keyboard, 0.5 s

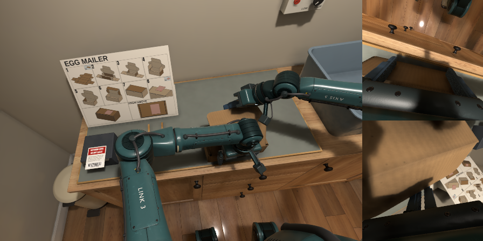R 128 562 400, -63 75 22, -76 -53 -37, 8. L 147 665 241, 1 100 1, -98 1 -19, 110. Base. Camera 718, -7 85 53, 100 8 0

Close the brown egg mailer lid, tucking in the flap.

R> d13 f34 s22 k14 l3 L> f4 s2 k4 l1
